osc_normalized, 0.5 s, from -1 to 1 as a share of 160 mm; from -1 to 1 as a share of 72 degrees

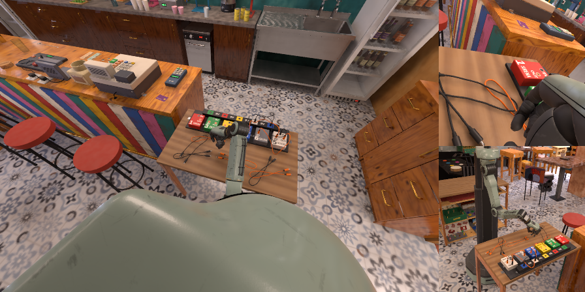R 473 369 74, -17 6 -98, 35 94 0, 8, tips 22 37 129, 24 76 130, 8 52 90, -13 48 80. Base. Head 38 57. Camera 86 43 817, 44 34 -84, 61 -79 0

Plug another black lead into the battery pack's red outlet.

[-0.123, 0.089, -0.207, 0.000, 0.001, 0.006, 0.86, 0.000, 0.000, 0.000, 0.000, 0.000, 0.000, 0.000, 0.000, 0.000, 0.000, 0.000, 0.000, 0.000, 0.000, 0.000, 0.000, 0.000]
